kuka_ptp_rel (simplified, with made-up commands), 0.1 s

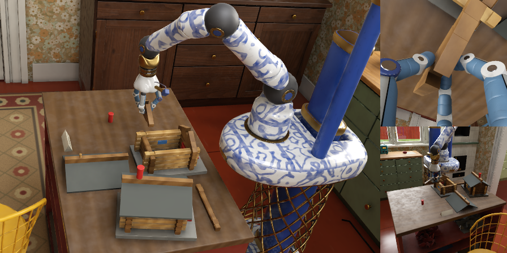R joints -3 45 -47 107 40 49 -65, 429 -241 149, -4 0 -100, 100 1 -4, 17, tips 0 -21 146, 11 9 144, -12 9 144. Torso joints 545. Base. Camera 878 1086 1077, -36 -74 -57, -93 32 17

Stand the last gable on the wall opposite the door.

PTP_REL {A1 -3.51, A2 -1.07, A3 0.23, A4 1.76, A5 -0.22, A6 -0.93, A7 3.00}
GRIP(2.6)
